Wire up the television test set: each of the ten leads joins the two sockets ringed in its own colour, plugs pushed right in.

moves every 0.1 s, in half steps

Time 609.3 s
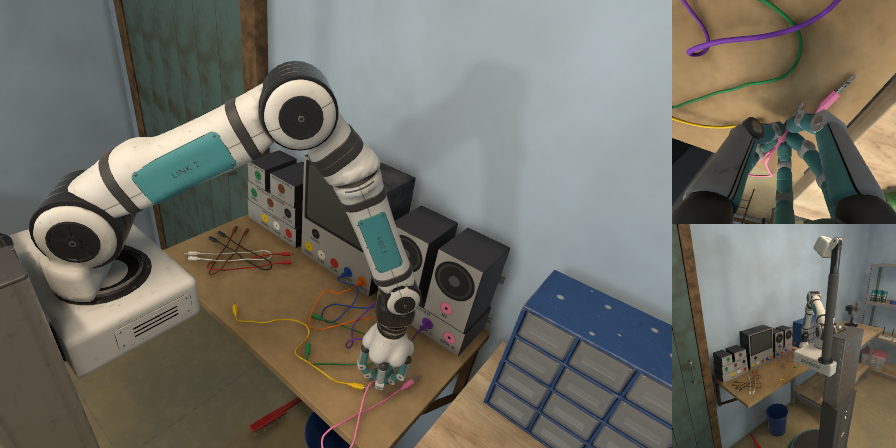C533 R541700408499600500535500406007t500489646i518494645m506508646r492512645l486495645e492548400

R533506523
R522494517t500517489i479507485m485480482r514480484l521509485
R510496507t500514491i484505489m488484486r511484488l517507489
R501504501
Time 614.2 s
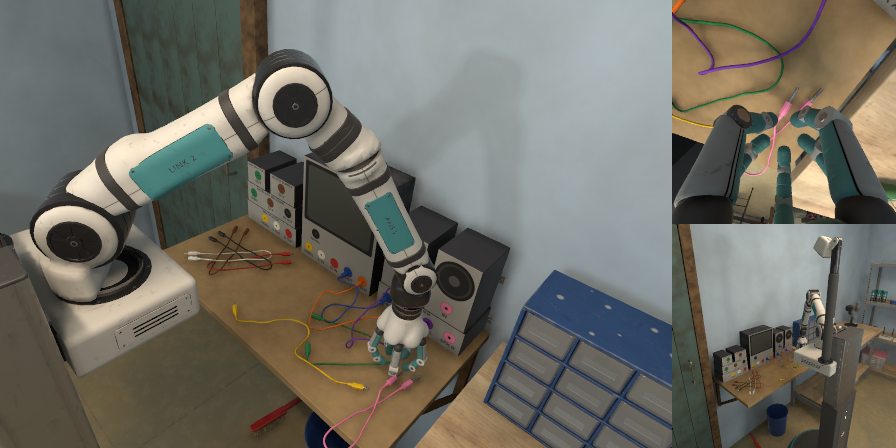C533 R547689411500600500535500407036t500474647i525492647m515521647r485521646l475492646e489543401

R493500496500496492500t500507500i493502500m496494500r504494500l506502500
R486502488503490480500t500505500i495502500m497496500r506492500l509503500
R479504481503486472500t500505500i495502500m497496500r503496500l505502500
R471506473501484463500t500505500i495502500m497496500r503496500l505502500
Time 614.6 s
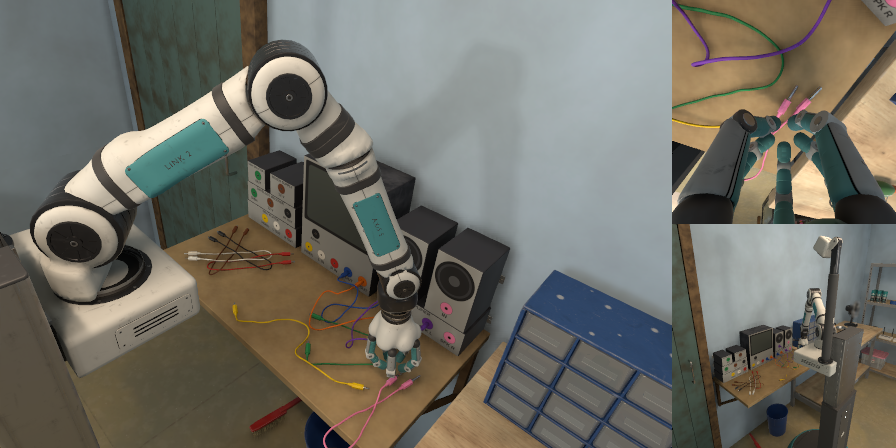C533 R545690409513599502542497409023t500480647i519494647m512516647r489515647l482494647e486539399

R468508470501482460500t500503499i495501498m497496498r502497498l504501498
R474508475502486470500t500509496i486504493m491488493r509488493l513504493
R483506483506492480500t500501500i499500500m499499500r500499500l501500500
R489506483509496486500t500506497i492503496m495493496r505493496l508502496
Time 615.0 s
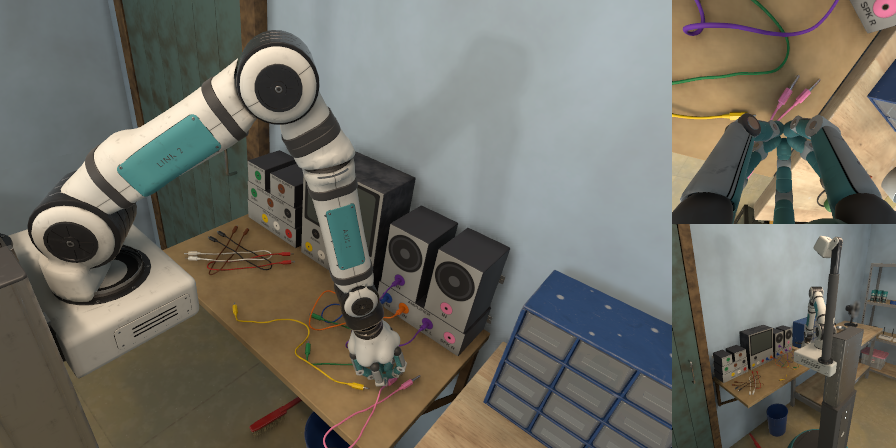C533 R540692404535594507549488414008t500487645i511496644m507509644r493509644l489496644e485537396

R488506484516498490500t500497502i504499503m502503503r497504503l495499503
R489508486521498493500m502503502r498503502l497499502
R488512487527500496500i504499502
R488514487531502501500
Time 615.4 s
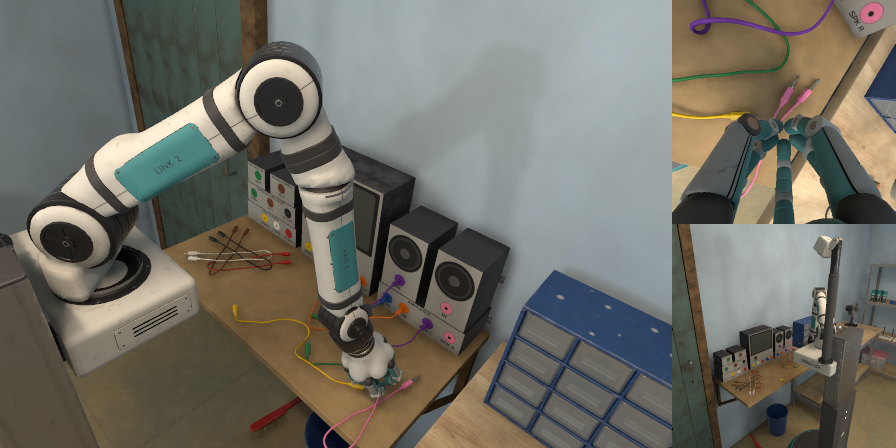C533 R538694402539589521549499413014t500484647i514495646m509512646r491512646l486495646e487539388

R490516490528500503500
R493514493521500505500
R496510496513500504500
R496506499507500502500
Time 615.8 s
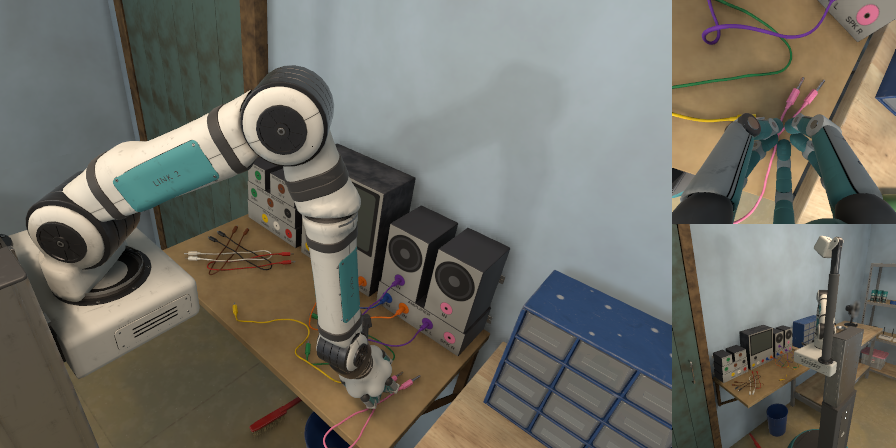C533 R537697400537586535549515414015t500484647i515495646m509513647r491512646l486495646e490544380

hold
hold
hold
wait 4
R507500507503500497500
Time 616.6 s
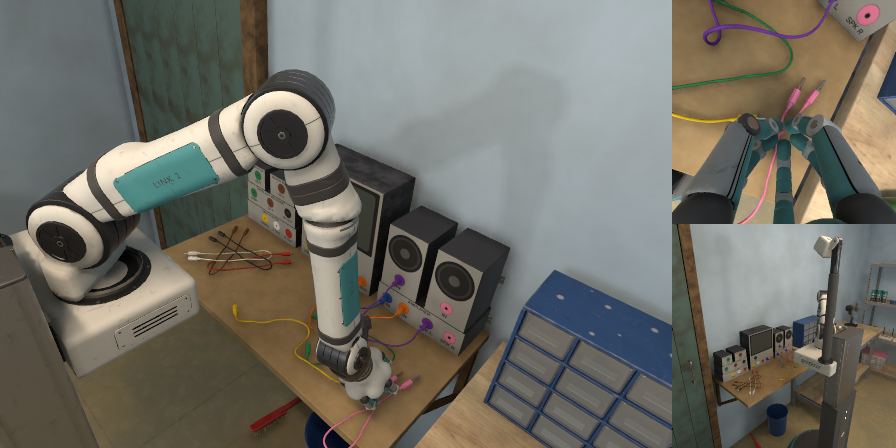C533 R537697400537586537548516414015t500484647i515495646m509513647r491512646l486495646e490545380

R515500516504500493500
R517502520506500492500
R515502522509500492500
R518504522509500492500
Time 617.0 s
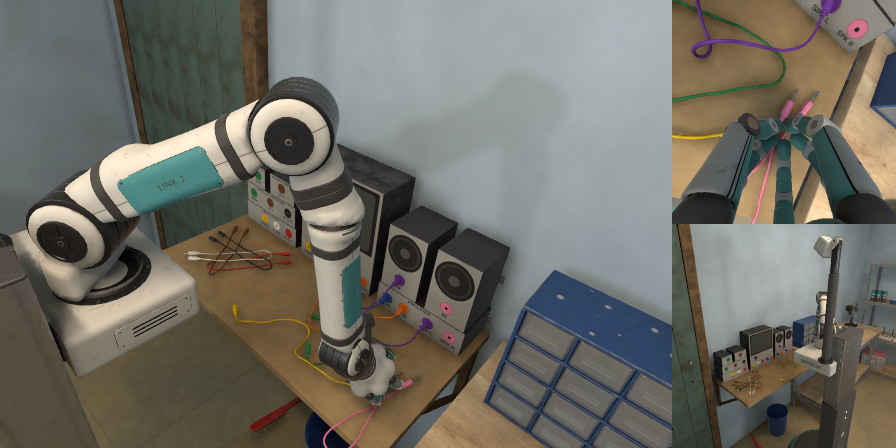C533 R541698405541582541549517415015t500484647i515495646m509513647r491512646l486495646e492547381

R519504523509500492500
R518506522509500492500
R518508522509500492500
R515508519507500493500
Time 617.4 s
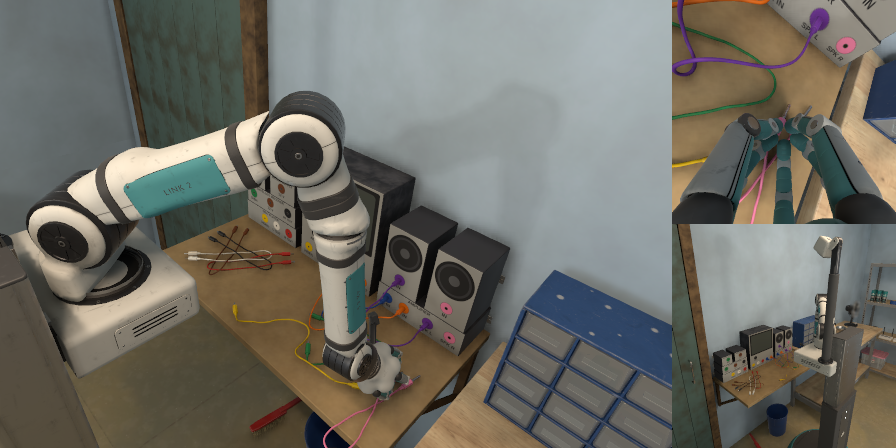C533 R546700410546576546551520416015t500484647i515495646m509513647r491512646l486495646e495552383

R511508514506500492500
R505510509
R501512504
R499514501501500499500
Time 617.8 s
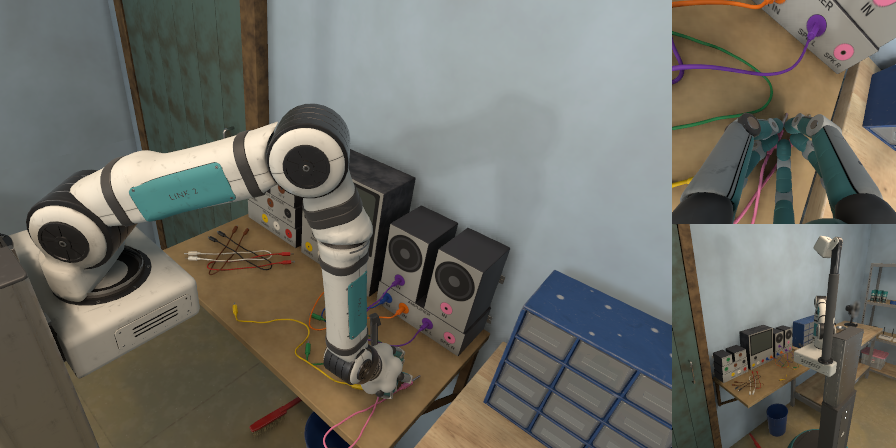C533 R548702412548574547551520417015t500484647i515495646m509513647r491512646l486495646e497556384

R499514499
R499514499
R497514500l498502501
R497512500r497499500l498504501
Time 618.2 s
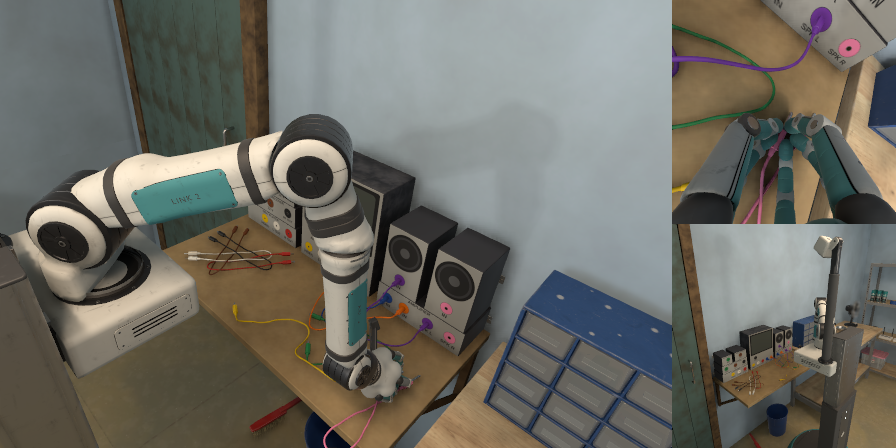C533 R548705412549573548551520417015t500484647i515495646m509513647r494513646l488492646e498560383

R497512500l496504502
Rr494499502
Rr493500503
Rr492500503l494505502
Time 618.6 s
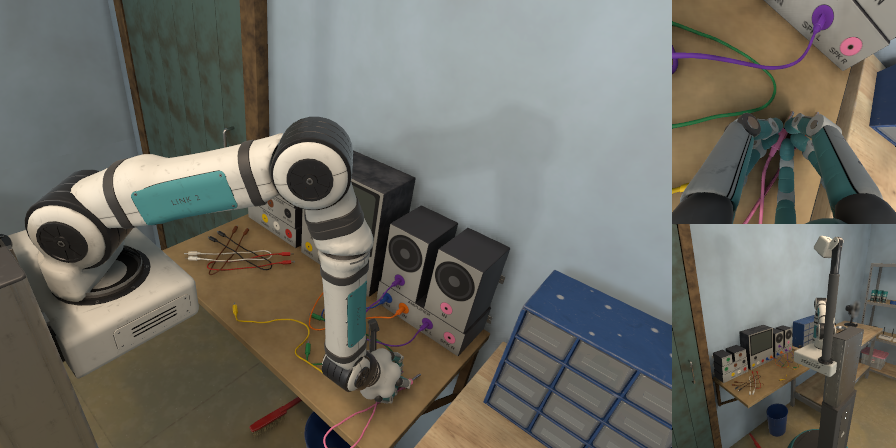C533 R548706412549573548551520417015t500484647i515495646m510513647r496513645l488492646e498560383

R499508501r491500503l493506502
Rr490500503
Rl492507503
Rr489500503
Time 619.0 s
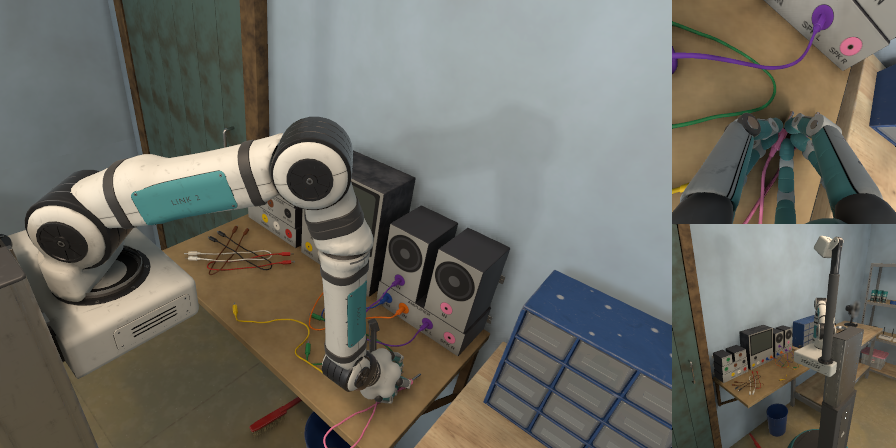C533 R548706412549573548551520417015t500484647i515495646m510513647r495513645l488492646e498560383

Rr488500503l491508503
R499512501r487500503l491509503
Rr487499503
R497512500r486499504l491510503
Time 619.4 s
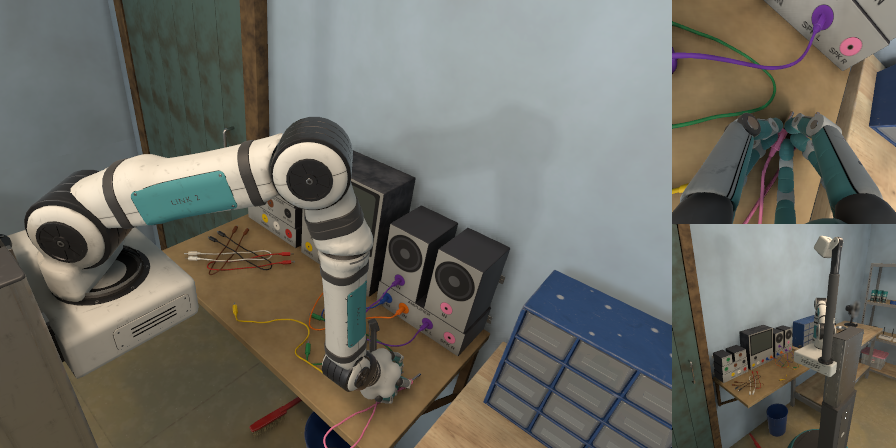C533 R548706412549573548551520417015t500484647i515495646m510513647r495513646l487492646e498560383

Rr485499504l490511502
R499514501r484499504
Rr483499503l489512502
Rr483499503
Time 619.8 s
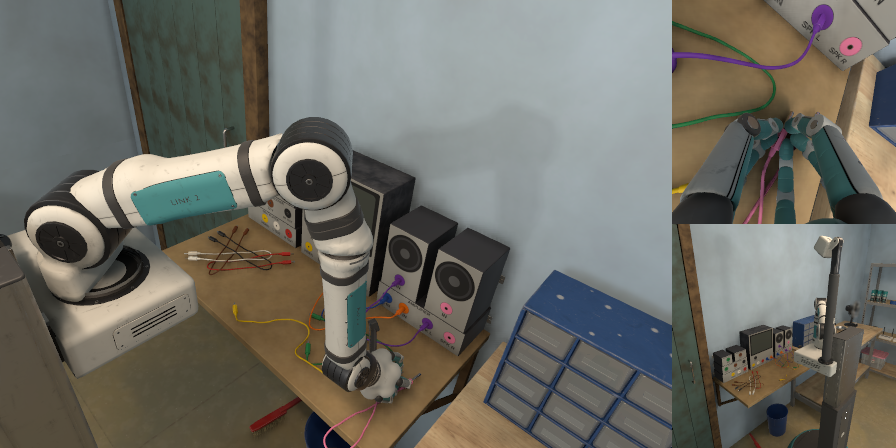C533 R548706412549573548551520417015t500484647i515495646m510513647r494513646l487492646e498560383

Rr482499503l489513503
R497510500r482499503l489514503
R496502501r481499503l488514502
R493498504l489515502
R487494507r483497502l490515501
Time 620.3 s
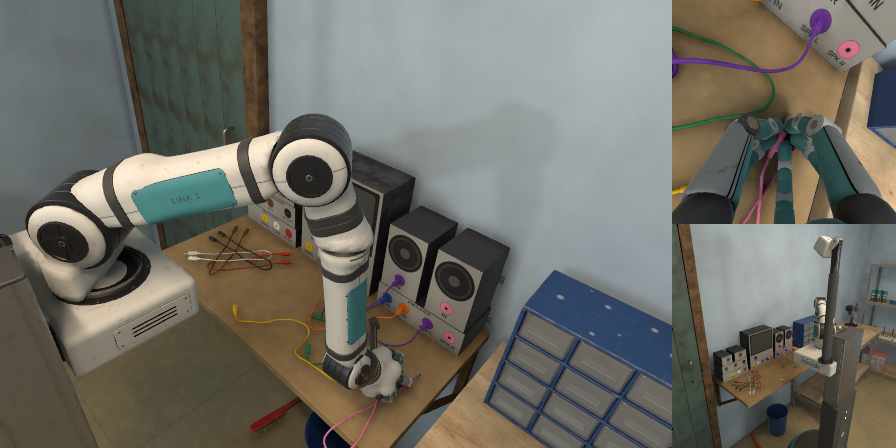C533 R548704413549573548552520417018t500484647i515495646m510513647r490516648l482495648e498559384

R479492509500496503500
R473488509500492503500r487493500l495511499
R474490508501490501500r490490499l498511498
R481494507500492500500r494488498l502511497
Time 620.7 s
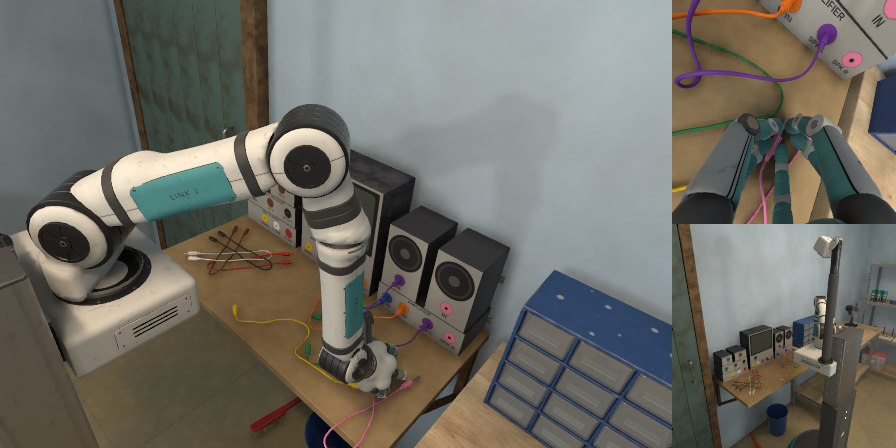C533 R544702415546573550555521419024t500484647i515495646m510513647r481519651l474498650e496556384

R489502503r498487496l506509496
R493512501500498500500r500485495l509508495
R496518501r501485495l511508495
R497518503t500501500r501486495l509507495
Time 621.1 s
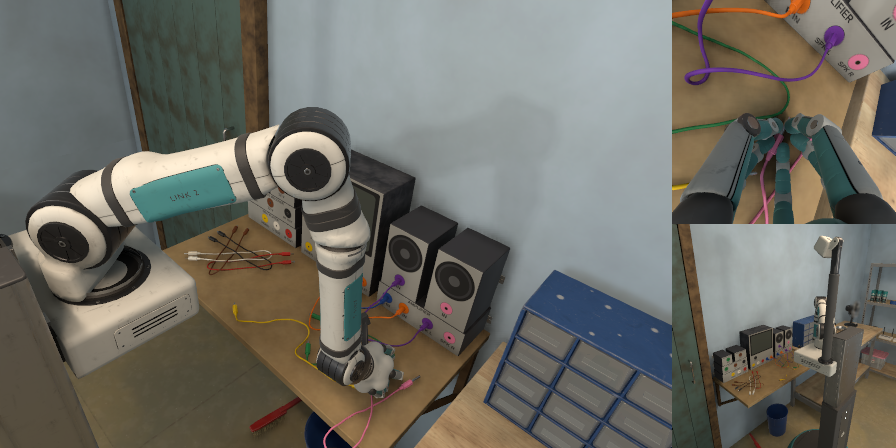C533 R543704415546573551557520420020t500484647i515495646m510513647r486517649l479497648e497558384

R497514503t500504500i497501500m497497500r505490497l509502498
R499510504t500505500i496502500m497496500r504492498l508502499
Rt500505500i496502500m497496500r503493499l506503499
Rt500506499i495502500m496495499r501493499l506505499
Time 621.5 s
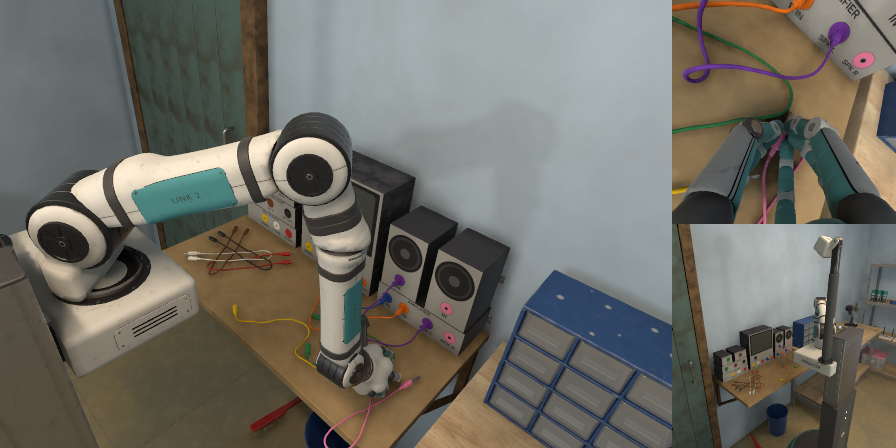C533 R543705415545573551557520420011t500488647i512496647m508510647r495514648l488492648e498559384

Rt500506499i495501500m496495499r501492499l506506499
Rt500507499i494502500m495494501r501491499l506506499
Rt500507499i492502501m494493501r502489501l509507501
Rt500505498i491503500m494493499r504489500
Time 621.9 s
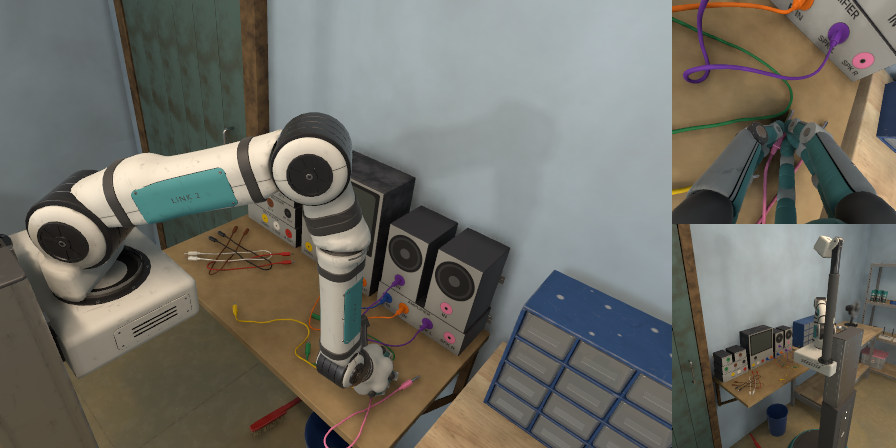C533 R543705415546573551557520420008t500489649i511496650m508509651r496514651l489493651e498559384

Rt500502497i494502499m495495498r502492499l506506499
R500502500t500494498i503499498m501503497r496499497l497503497
R501500501t500485499i515496498m508513498r490507495l486500496
Rt500487498i516496497m510515497r489509495l485500495
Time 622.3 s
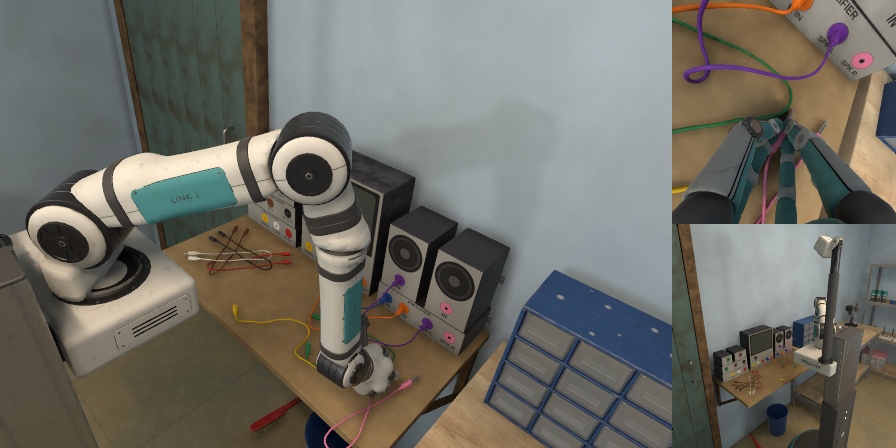C533 R543705415545573551557520420015t500483648i511495650m509510650r496515650l488492651e497559384

R497496500i514497496m506511496r488509495l483500494
R496494499m503505497r489507496l485500496
R496494499r490505498l488499498
R497492500l491499500
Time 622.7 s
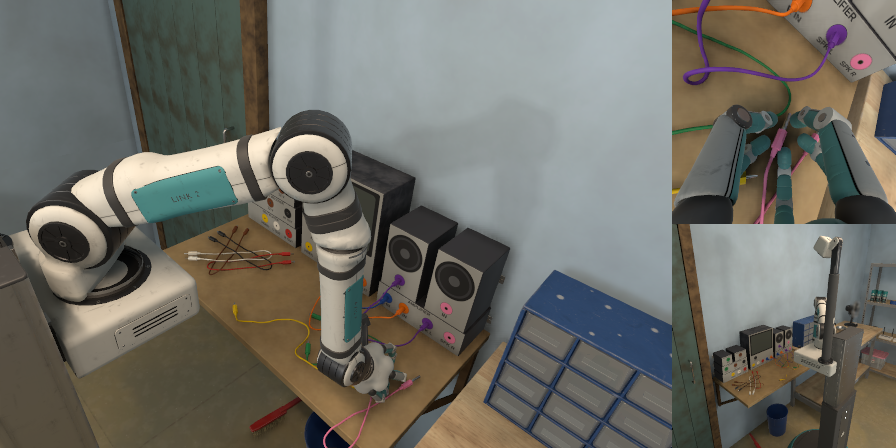C533 R543704415545573551557520420038t500473647i524492647m516521646r483523644l474492643e497558384

R497488500t500501500l494499501
R497480500r497503502l495499502
R492470491t500504500i496501500m498497500r500503502l498498502
R483464480t500506500i493502500m496495500r503499502l504500502
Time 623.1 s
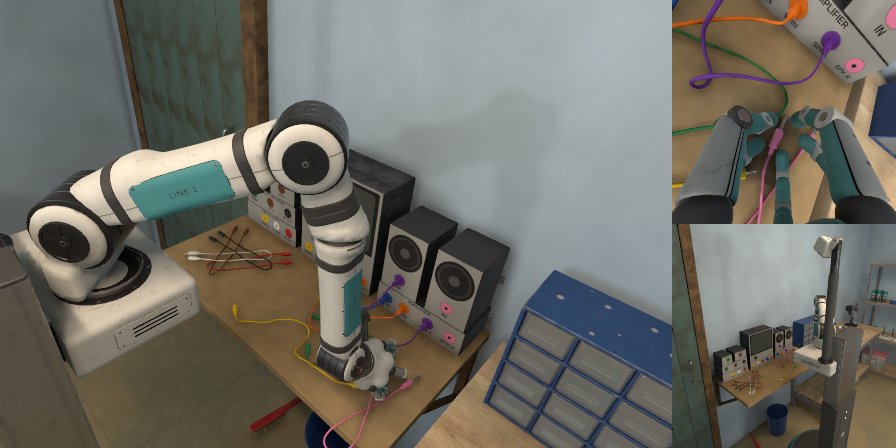C533 R542700415545573551557520420040t500475647i525492647m515521646r479526645l467491645e496554384

R471472467i490503500m494492500r506494501l509501501
R463488455t500506500i495501500m497496500r507492501l510502501
R463498455t500505500i495501500m497496500r507491500l510503500
R465500461m498498500r507491500l510504500
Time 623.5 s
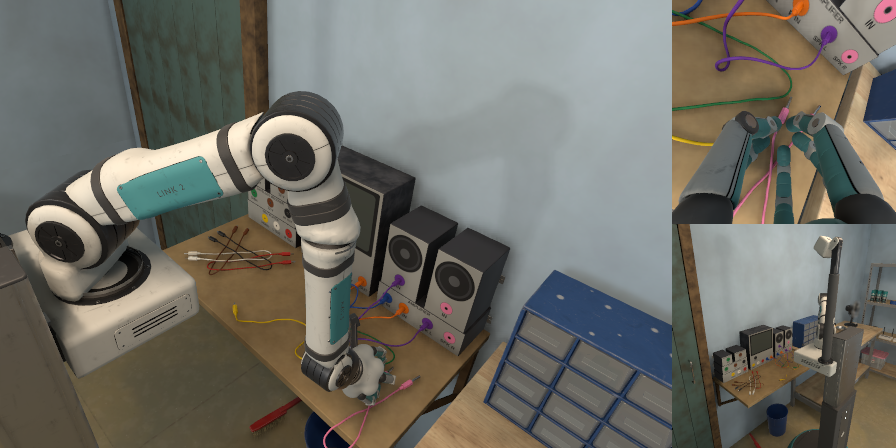C533 R535697406546573551557520420024t500482647i517494647m511514647r486520647l476492647e493550376

R476498475r504495500l505502500
R490498490r503496500l505502500
Rl504501500
hold
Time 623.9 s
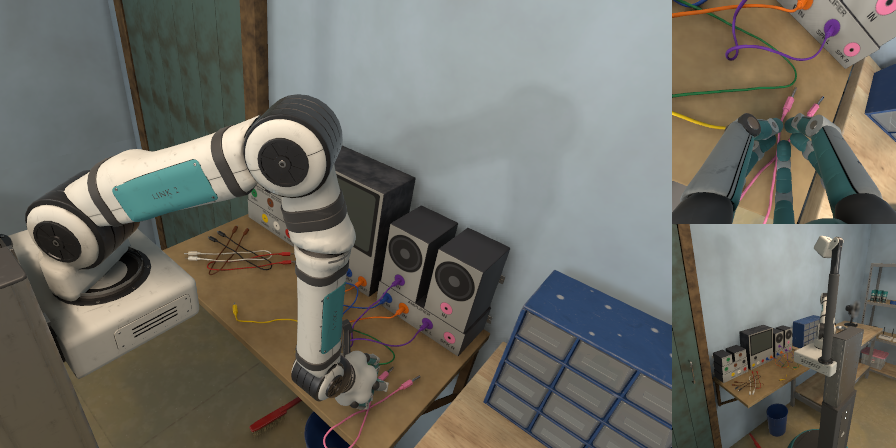C533 R532697403545573551557520420017t500484647i515495647m509513647r490514647l483495647e492550373

hold
hold
hold
R500498500501504501500
R506496500501512501500
